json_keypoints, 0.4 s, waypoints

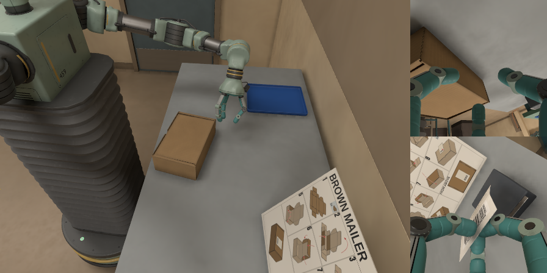R 550 -608 198, 76 10 -64, -64 -8 -77, 0, tips 0 -11 132, 5 2 133, -6 2 132. L 613 76 144, -9 -49 -87, 98 -18 0, 54, tips 0 35 147, 30 -17 147, -30 -18 147. Base. Camera 632 -672 802, -9 69 -72, 99 14 0
{"right": {"points": [459.2, -619.8, 275.4, 556.8, -606.9, 206.1, 544.1, -608.6, 190.8], "thumb": [0.0, -10.7, 131.8], "index": [5.0, 1.7, 132.7], "middle": [-5.9, 1.9, 132.2]}, "left": {"points": [623.9, 134.4, 247.6, 649.6, 69.1, 143.5, 576.7, 82.1, 143.6], "thumb": [0.0, 35.1, 146.7], "index": [30.4, -17.5, 146.5], "middle": [-30.2, -17.5, 146.7]}, "base": [0.0, 0.0, 0.000]}

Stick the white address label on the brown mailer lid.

{"right": {"points": [458.1, -618.2, 276.8, 556.1, -605.3, 208.0, 542.8, -607.1, 191.9], "thumb": [0.0, 0.3, 123.9], "index": [-12.1, -7.3, 117.8], "middle": [10.2, -6.1, 118.2]}, "left": {"points": [623.1, 135.0, 247.9, 648.8, 69.5, 143.9, 576.0, 82.5, 144.0], "index": [30.7, -18.1, 146.5], "middle": [-30.5, -18.0, 146.6]}, "base": [0.0, -0.1, 0.000]}
